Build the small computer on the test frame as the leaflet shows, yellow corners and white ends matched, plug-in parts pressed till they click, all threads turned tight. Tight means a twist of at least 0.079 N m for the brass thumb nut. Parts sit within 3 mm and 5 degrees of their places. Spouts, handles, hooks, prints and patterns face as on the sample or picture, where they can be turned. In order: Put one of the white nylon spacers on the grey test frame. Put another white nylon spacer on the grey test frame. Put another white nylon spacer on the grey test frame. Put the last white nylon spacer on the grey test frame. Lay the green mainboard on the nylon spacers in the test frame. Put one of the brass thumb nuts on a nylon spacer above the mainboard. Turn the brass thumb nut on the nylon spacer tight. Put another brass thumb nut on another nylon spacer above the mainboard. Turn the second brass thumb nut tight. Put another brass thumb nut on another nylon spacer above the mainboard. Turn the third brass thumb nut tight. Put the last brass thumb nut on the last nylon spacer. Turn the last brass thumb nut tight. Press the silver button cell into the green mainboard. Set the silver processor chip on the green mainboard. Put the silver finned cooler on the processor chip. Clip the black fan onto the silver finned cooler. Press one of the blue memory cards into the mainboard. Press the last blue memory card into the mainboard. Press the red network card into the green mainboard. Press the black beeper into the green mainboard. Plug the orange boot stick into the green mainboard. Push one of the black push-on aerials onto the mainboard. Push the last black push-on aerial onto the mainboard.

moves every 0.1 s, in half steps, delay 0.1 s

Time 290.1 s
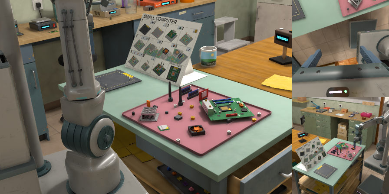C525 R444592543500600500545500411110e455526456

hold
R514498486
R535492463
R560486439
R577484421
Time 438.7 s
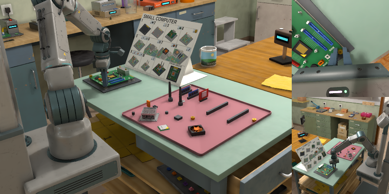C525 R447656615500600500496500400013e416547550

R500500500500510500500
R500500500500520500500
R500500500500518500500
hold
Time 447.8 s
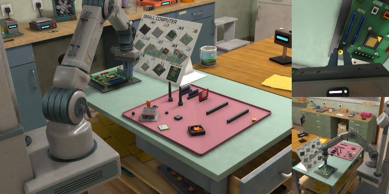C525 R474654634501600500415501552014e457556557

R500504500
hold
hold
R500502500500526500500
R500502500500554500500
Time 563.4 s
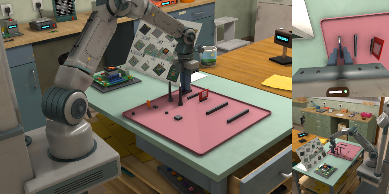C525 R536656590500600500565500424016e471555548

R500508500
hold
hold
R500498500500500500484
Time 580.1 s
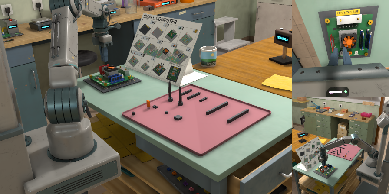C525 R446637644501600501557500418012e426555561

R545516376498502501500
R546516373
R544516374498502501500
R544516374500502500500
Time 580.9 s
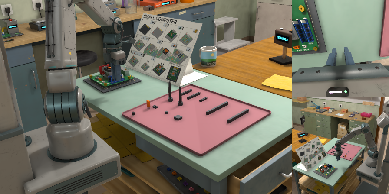C525 R464643593500600501555501417021e433533528

R544516374
R544516374497502499500
R545518378
R545522382
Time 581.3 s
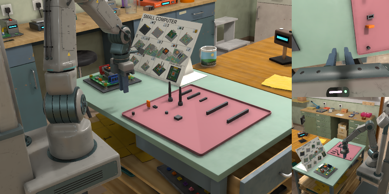C525 R473646567500600501554501416021e437528513

R537530400500502500500
R524540429
R515536460
hold
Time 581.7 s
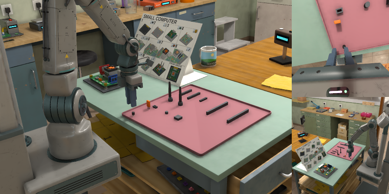C525 R480652547500600501553501415021e439527506

R501504497
hold
R500500500
R500506500
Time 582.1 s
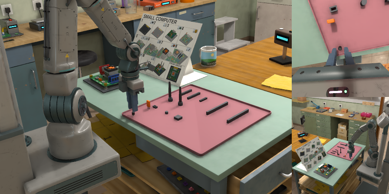C525 R481655545500600501553500415021e440528507

R498516501
R498522501
R500520500e501506530
R502514499
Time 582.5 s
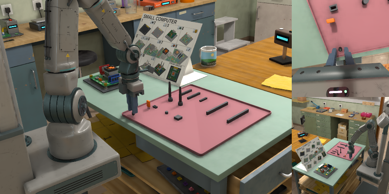C525 R481657545500600500553500415021e440528510

R500510500
hold
hold
hold
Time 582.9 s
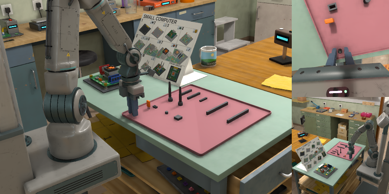C525 R481660545500600500552500415021e440529514

R500500500500500500479
hold
hold
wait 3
R498470505500498500500
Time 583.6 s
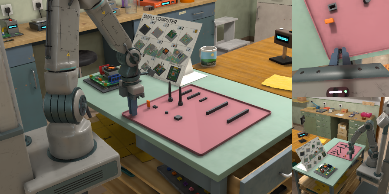C525 R481659545500600500552500415010e440529514

R494442513500494500500
R483434534500488500500
R472448560500482500500
R459466590498474501500
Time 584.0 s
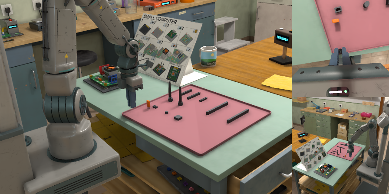C525 R479651548500600501556501417010e438527505

R451482607500468500500
R445494615500464500500
R443498616500462500500
R444498618501460502500
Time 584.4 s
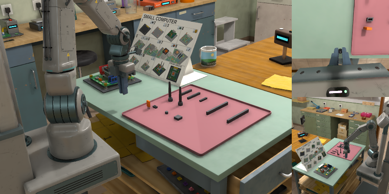C525 R470646568501600500572499431010e436528513

R444498618501458502500
R446496617503458501500
R445496615502458499500
R445498615502462499500e479534574
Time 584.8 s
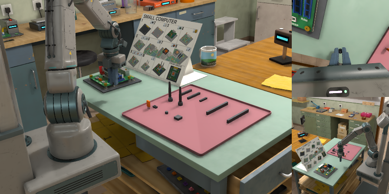C525 R459645592500600500589500455010e433533528

R445500615500464500500e478540577
R450506609501470502500
R456516594503476501500
R471532565503486501500
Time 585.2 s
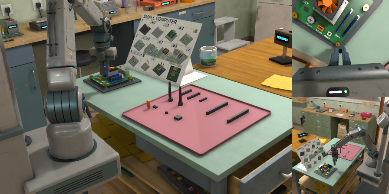C525 R448645616500600499598500479010e429541543

R483540534502492499500
R497530514
R499512503
hold
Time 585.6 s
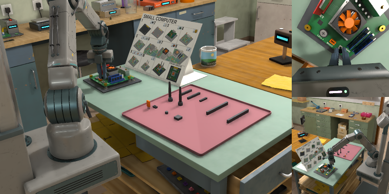C525 R444652625501600500599500486010e428547552

hold
hold
R500504500
R499508498
R499510498
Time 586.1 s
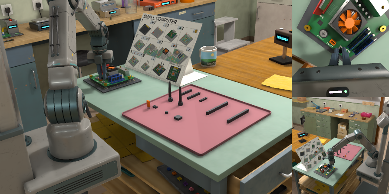C525 R444652625501600501599500486010e428547552

R500508500
R500506500
R500508500
hold
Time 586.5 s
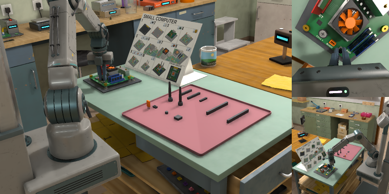C525 R444654625501600501599499486010e428548552

hold
R499504498498492501500
R499506498498484501500
R499506498498480501500
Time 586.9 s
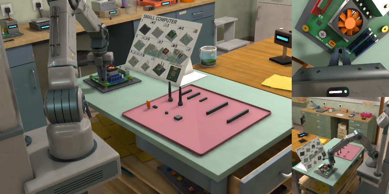C525 R444654625501600501599499488010e428548553

R499506498500480500500
R499506498500484500500
R499506498498490501500
R499506498498492501500
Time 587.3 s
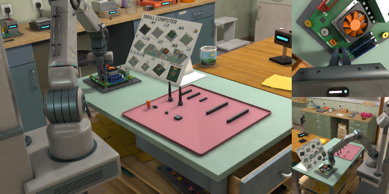C525 R444654625501600501600499500010e429547552

R499506498498492501500
R499506498500492500500
R499506498498492501500
R499506498498488501500
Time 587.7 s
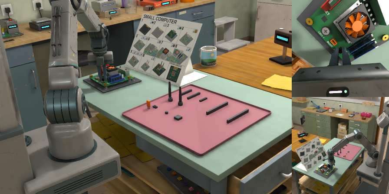C525 R444654625501600501600499505010e430547552

R499506498498484501500
R499506498500480500500
R499506498501480502500
R499506498499480503500
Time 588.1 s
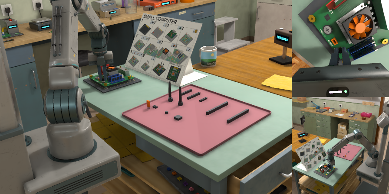C525 R444654625501600500599499516010e431547552

R499506498498480501500
R499506498499480498500
R499506498500480500500
R499508498498480501500
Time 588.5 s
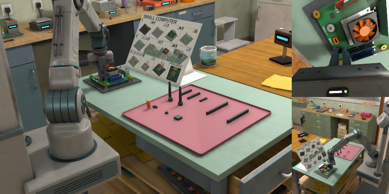C525 R444654625501600501596499529010e432547552

R499508498498482501500
R499508498500488500500
hold
hold
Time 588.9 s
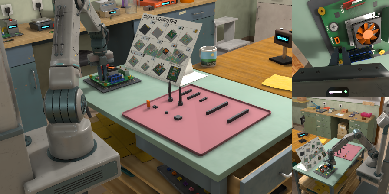C525 R444654625501600501592499540010e433547552

R499508498498510501500
R499508498498518501500
R499508498498524501500
R499508498498524501500
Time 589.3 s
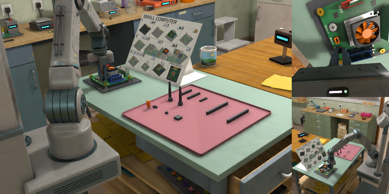C525 R444654625500600501594499535010e433547552

R499508498498524501500e485504506
R499508498498524501500
R499506498500524500500
R499506498500524500500
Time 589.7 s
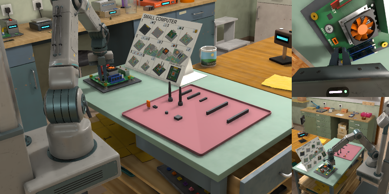C525 R444654625500600500598500519010e431547552

R499506498500524500500
R499506498498524501500
R499506498498524501500
R499506498498526501500
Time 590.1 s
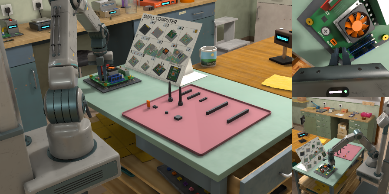C525 R444654625500600501600500502010e429547552

R499506498500526500500
R499506498500524500500
R499506498500524500500
R499506498498524501500
